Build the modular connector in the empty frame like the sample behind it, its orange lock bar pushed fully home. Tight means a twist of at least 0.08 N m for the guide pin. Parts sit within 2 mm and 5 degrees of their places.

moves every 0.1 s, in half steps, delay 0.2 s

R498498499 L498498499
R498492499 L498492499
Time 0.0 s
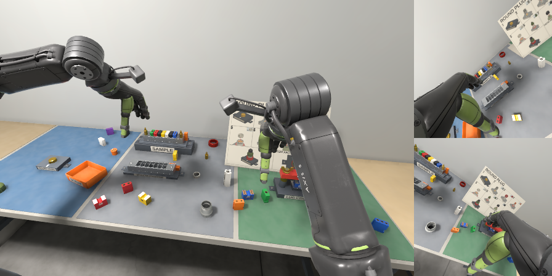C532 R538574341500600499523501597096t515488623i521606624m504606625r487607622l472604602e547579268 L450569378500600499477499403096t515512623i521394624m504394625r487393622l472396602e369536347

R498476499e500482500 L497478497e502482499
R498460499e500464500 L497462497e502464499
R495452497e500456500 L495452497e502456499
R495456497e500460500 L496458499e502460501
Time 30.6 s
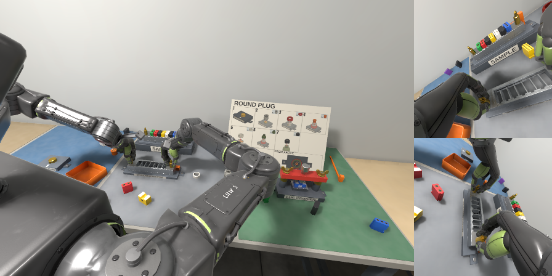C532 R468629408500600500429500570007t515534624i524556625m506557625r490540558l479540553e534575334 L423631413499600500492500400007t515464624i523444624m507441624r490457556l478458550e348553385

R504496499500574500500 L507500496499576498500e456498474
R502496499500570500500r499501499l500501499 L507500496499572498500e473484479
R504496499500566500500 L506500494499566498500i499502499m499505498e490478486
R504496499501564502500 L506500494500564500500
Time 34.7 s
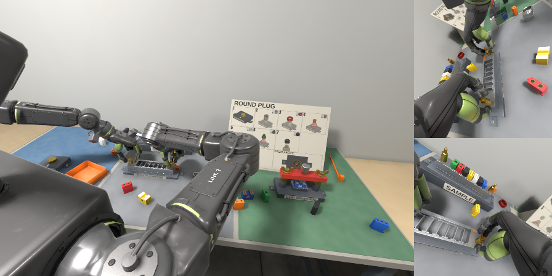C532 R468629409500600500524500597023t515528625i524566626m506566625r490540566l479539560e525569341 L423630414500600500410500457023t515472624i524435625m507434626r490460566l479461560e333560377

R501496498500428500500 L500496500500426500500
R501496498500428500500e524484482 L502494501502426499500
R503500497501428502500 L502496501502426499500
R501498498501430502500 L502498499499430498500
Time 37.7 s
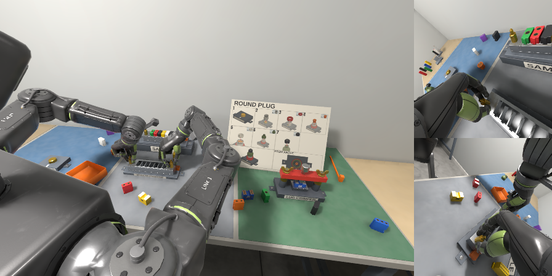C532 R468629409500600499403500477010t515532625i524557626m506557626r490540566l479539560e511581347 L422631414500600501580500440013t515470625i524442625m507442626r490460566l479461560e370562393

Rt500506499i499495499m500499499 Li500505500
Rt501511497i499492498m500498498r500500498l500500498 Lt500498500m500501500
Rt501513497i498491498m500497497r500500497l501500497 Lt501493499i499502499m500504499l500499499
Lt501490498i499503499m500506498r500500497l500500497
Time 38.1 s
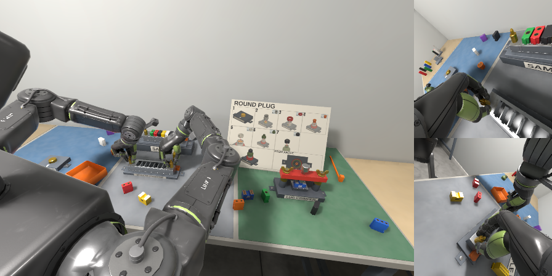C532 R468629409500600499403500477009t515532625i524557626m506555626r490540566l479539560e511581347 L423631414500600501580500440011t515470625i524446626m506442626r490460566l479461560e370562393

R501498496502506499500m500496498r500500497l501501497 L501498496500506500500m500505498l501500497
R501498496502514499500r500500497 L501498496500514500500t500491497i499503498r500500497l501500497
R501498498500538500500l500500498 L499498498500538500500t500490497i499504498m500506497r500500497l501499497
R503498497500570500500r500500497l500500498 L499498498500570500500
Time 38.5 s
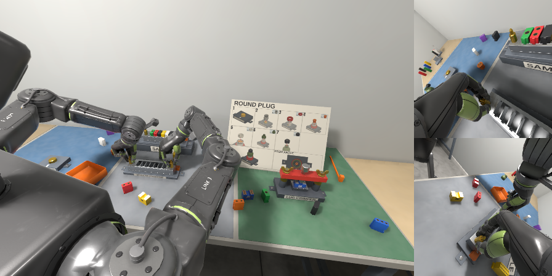C532 R468629409500600500402500482007t514533625i524556626m506555625r490540562l479540555e514581346 L423631414500600500577500436007t515468624i524447625m506443626r490460563l479461557e369561393

R503498497502588499500e578504455 L501496496500586500500r500500497l500500498e434484483
R501498498500590500500t503513496r500500497l500501498 L501496496501588502500t499488496i499505498r500500497l500500498
R501498498501586502500t503514495i498491496m500494497r500501497l500501498 L501496496502586501500t499486496i498506498m499507497l500500498
R501498498502582501500t503515495i498490496 L499496496502582499500r500499498l500499498e424496469
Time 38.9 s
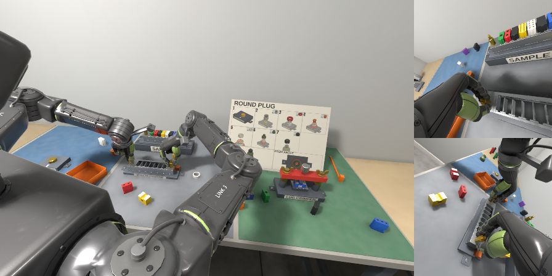C532 R468629409501600500405501532007t514534625i524556626m506555625r490540559l479540554e529582337 L423631414500600500537500407007t516467624i524447625m506444625r491460560l479460554e357559389

R499498498500578500500m499493497l500501499 L499496496500578500500r499499498
R499496498500576500500t503515495r499501499l500501499 L499496498500576500500i498507497l500499499
R499496498500578500500t504515495 L499496498500578500500t498488496r499499499l500499499
R499496498501578502500 L498496499502578499500e455496470
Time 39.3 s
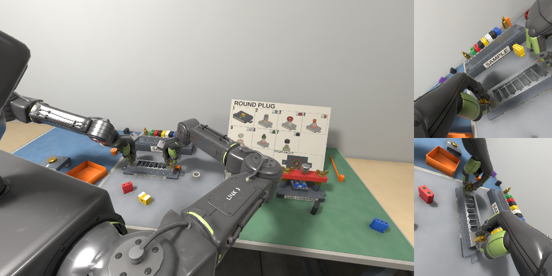C532 R468629409500600500441500581006t514534624i525555626m506555625r490541557l478541552e534577334 L423631414499600500476500403006t517466624i523446626m506443626r490459557l479460552e342559383

R499496498501572502500m500495497r500502499 L498498499502572499500e475482479
R499496498500568500500 L498498499500566500500t497488496r500498499
R498496499500566500500 L498498499500564500500
R498496501500560500500 L498496501500560500500
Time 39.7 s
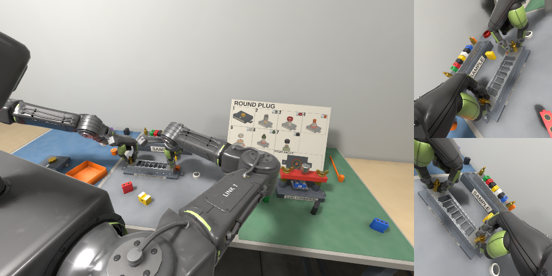C532 R468629408500600500499500600006t514534624i525555626m506555625r490543556l478542551e530577337 L423631414499600500424500435006t516466624i523446625m506443625r490458557l478459551e335557378

R498496501500558500500 L498496501500556500500e501516504
R498496499498558501500 L499496502500556500500e500536506
R498496499498562501500 L499496502500562500500e505554511
R498496501498570501500 L499496502502570499500
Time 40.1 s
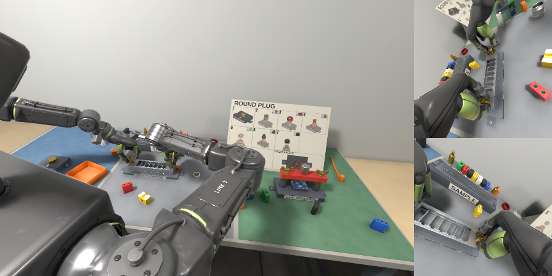C532 R468629408499600500542500591006t514534624i525555626m506554625r490543556l478542551e522579342 L423631414499600500404499474006t516466624i523446625m506443626r490457556l478459551e334559378

R498496501500578500500 L499496502499576498500
R498496499498588499500t506516495m500495498e421492530 L499496502500588500500
R498496499498594499500e413474531 L499496504500594500500
R498496501498598501500e410474526 L499496504500598500500t496488496i499507497
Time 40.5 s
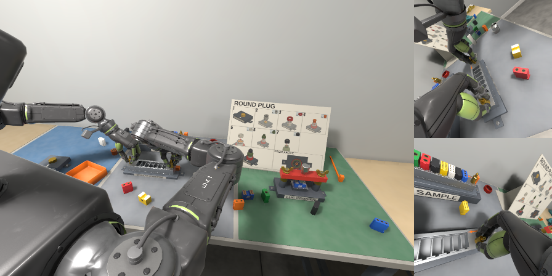C532 R468629408500600500585500553006t513534624i525555626m506555625r490543556l478542551e507579348 L422631413499600500405499531006t516466624i523446625m506443626r490457556l478459551e340567383

R498498501498592501500e412474519 L501496504500592500500
R498496499500558500500 L503496503500558500500
R498496499500522500500
hold
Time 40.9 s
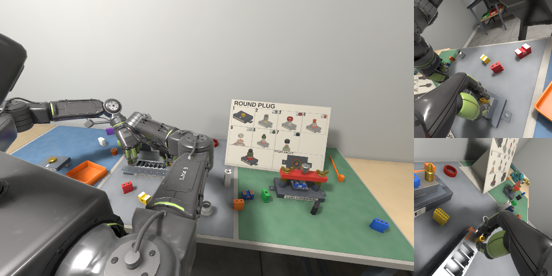C532 R468629408501600500600500495006t514534624i525555626m506555625r490543556l478542551e492575352 L422631414500600500440500580006t515466624i524446625m506443626r490457556l478459551e354570389

hold
Rt505511497i497492497m500495498 Lt497492497i499505498m500507497
Rt502504499i499497499m500498499 Lt499497499i500502499m500502499
Rt500499500i500501500m500501500 Lt500501500i500499500m500499500
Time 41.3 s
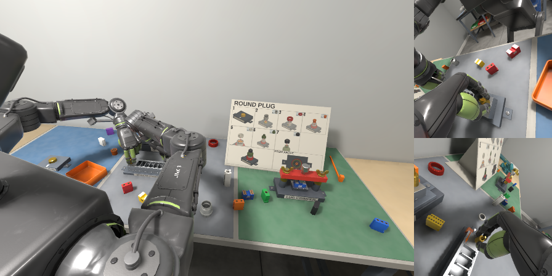C532 R468629408501600500600499493006t514534624i525555626m506555625r490543556l478542551e491575353 L422631413500600500441500581006t515466624i524446625m506443626r490457556l478459551e355570389

Rt500497500i500503500m500503500 Lt500503500i500497500m500497500
Rt500495500i500505500m500505500 L502496501500500500500t500505500i500495500m500495500
Rt501492500i501511499m500510500r500498504l500499504 Lt500507500i500490499m500492499r500502503l500500503
R501498498t501496500i499508499m500510499r500499503l500499503 Lt500504500i500490499r500503504l500501503
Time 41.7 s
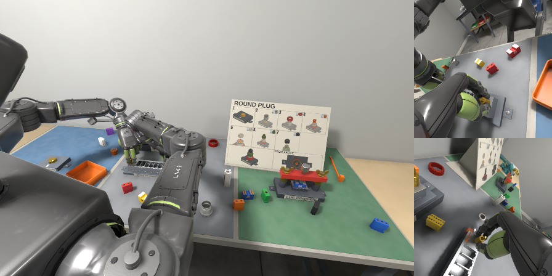C532 R468629409501600501600499493011t513532624i525558626m506558625r490543556l478542551e491575353 L422631414500600500441500581011t515468624i525443625m506440626r490457556l478459551e355570389

Rt501499500m501507500r500498507l501498506 Li499492500m500497500r500502506l501502506
Rm501501500r500499504l500499503 Li499498501
Rr500500504l500500503 L500496494i499501501m501501500l500500503
R503498495500492500500i500499500m500498500r500500502l500500502 L500496494500492500500r500500502l500500502
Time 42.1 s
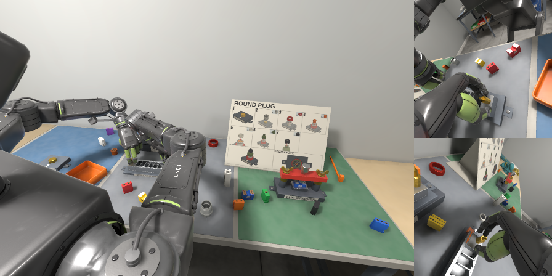C532 R468629409500600500600500493025t514527624i524566625m506568625r490541561l478540556e491575353 L423631414500600500441500581025t515473624i524432625m506433625r490460561l479460556e355570390

R503498497500458500500r500500502 L501498496500458500500i500502500r500500502l500500502
R503496497501420502500e572480488 L501498496500420500500r500500502
R503496495500402500500r500500502l501500501 L501496496500402500500r500500502
R501498496500402500500r500499501 L503496495502402499500
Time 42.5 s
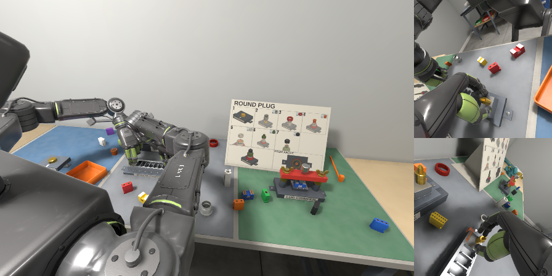C532 R468629409500600500599500515024t515527624i524566625m506566625r490541564l478539558e500573351 L422631414500600500425500566023t515473624i523434626m507434625r490460564l478461559e347569386

R501498498500412500500r500499501e572484476 L503498495499412498500e446482466
R501498498501424502500 L501496498499422498500
R501498498501430502500 L499498498500428500500e475472480
R501498498500434500500e552494473 L501500498499432498500
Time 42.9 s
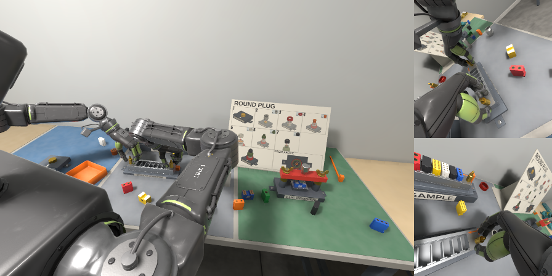C532 R468629408500600500561500580023t515527624i524566625m506566625r490540566l479540559e516569346 L422630414499600500400499496023t515473624i524435625m507434625r490460566l478461559e335565379

R501498498500436500500 L503498495499436498500
R501498498501436502500 L501496496500436500500e493506496
R501498498501434502500 L501498498500432500500
R501498498500432500500 L501498502500428500500
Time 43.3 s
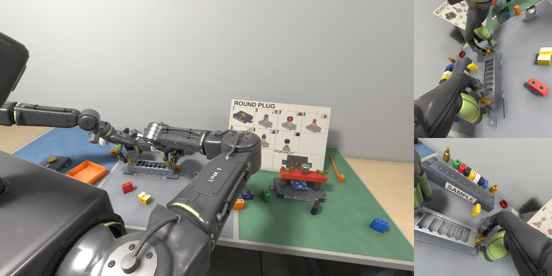C532 R468629408500600500521500598023t515527624i524566625m506566625r490540566l479540559e527568340 L422631413500600500411500454023t515473624i524435625m507434625r490460566l478461559e332563377

R501500498500430500500e524492482 L502496501502428499500
R501498498500430500500e517484486 L502496499501430498500
R501496498501432502500 L501496498499432498500
R501496498501434502500 L501496498500432500500e547496531
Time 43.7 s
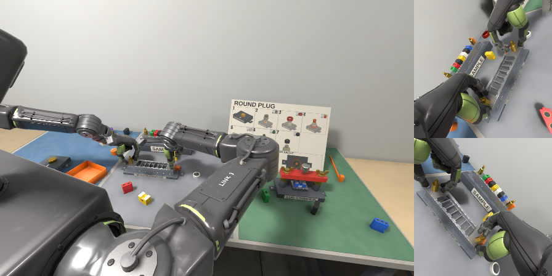C532 R468629408500600499463501593023t515527624i524566625m506566625r490540566l479540559e533566336 L422631414500600500452500412023t515473624i524435625m507434625r490460566l478461559e336565380

R501500498502434499500 L502500499500432500500
R501498498502432499500 L502498499500434500500
R499498496500428500500e478568511 L499498498498430501500
R499496498500420500500e456580522 L499498498498422501500e574504530
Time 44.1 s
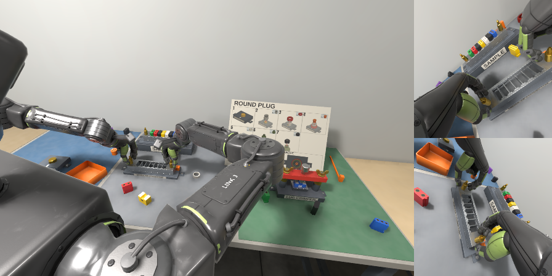C532 R469629409500600500423500563023t515527624i524566625m506566625r490540566l479540559e533571336 L423630414501600501501501400023t515473624i524435625m507434625r490460566l478461559e347565386

R501500496500412500500 L499500498500412500500
R501500496500404500500 L501498498500404500500e587488524
R501498496500406500500 L501500498498408501500e582458516
R499496496501440502500 L499496498500442500500
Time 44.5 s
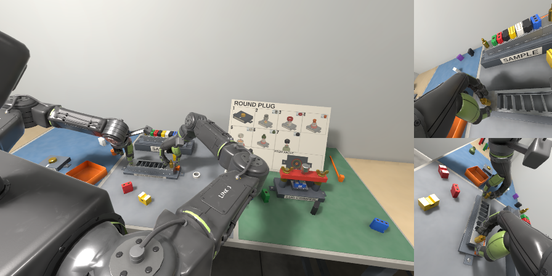C532 R469629409500600500400500504023t515527624i524566625m506566625r490540566l479540559e520582343 L423631414501600500562500421023t515473624i524435625m507434625r490460566l478461559e364566392

L499494498500480500500
hold
R503498495501500498500
L501498498
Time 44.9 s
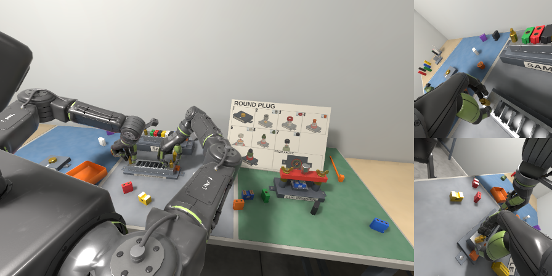C532 R468629409499600500403499478023t515527624i524566625m506566625r490540566l479540559e512581347 L422631414500600500580500440023t515473624i524435625m507434625r490460566l478461559e370562393

hold
hold
hold
hold
R501498498 L499496496
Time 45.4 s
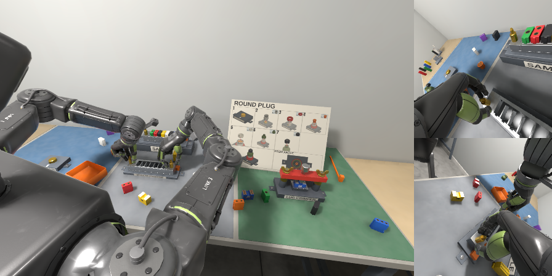C532 R468629409500600500403500478023t515527624i524566625m506566625r490540566l479540559e512581347 L422631414500600500580500440023t515473624i524435625m507434625r490460566l478461559e370562393

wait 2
L501498498
hold
Rt500505500i500496500m500495500 Lt500496500i500505500m500505500
hold
Rt500505500i500496500m500495500 Li500506500m500505500
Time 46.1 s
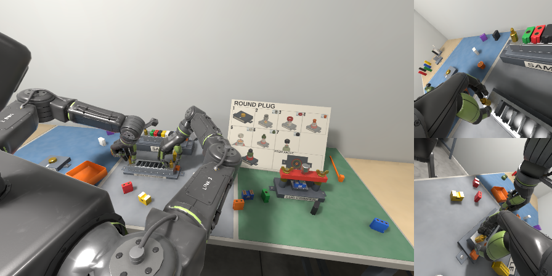C532 R468629409500600500403500478019t515530624i524564625m506564625r490540566l479540559e512581347 L422630414500600500580500440019t515471624i524437626m507436625r490460566l478461559e370562393

Rt500505500i500496500m500495500 Lt500497500i500506500m500505500
Rt500504500i500496500m500495500 Lt499497500i500506500m500505500
Rt500505500i500496500m500495500 Lt499501500i500506500m500505500
Rt500502500i500499500m500499500 Li500501500m500506500
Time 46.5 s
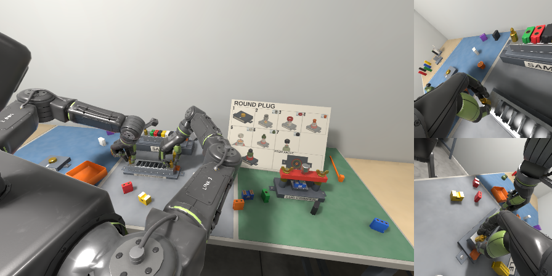C532 R468629409500600500403500478011t515534625i524560625m507559626r490540566l479540559e512581347 L422630414500600500580500440011t515469624i524443626m507442626r490460566l478461559e370562393

Rt501507498i499498499m500497498r500500499 Lt500495499i499503499m499502499
Rt501513495i499495498m499495497r500500497l500500497 Lt501489497i499505497m499504497r500500498l501500498
Rt502515494i499494497m499493496 Lt501487496i499507497m499505496r500500497
R501498498500504500500r500500497 L501498498500504500500t501491498i499505498m500504498l501500497
R499498496500514500500t501514495i499493498m500493497r500500497l501501498 L501496498500514500500t501491498i498506498r500500497e498488499
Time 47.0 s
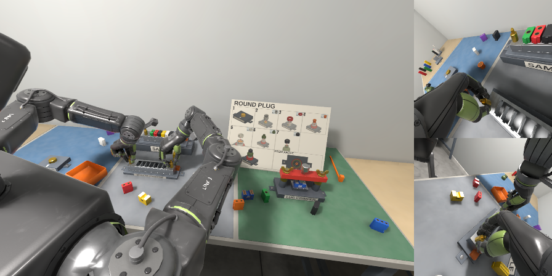C532 R468629409500600500403500478008t515535624i524559625m506558625r490540564l479540558e512581347 L422631414500600500580500440008t515468624i524445625m506444625r490460565l479461558e370562393

R499496496500538500500i498492498l501501498 L501496498500538500500r500500497l501500498
R501496498500570500500r500500497l501501498 L501498498502570501500l500500498
R501496498502588499500r500500497l500500498 L501496496502588501500r500500497l500500498
R501496498502590499500e569490458 L501496496500590500500e428490478
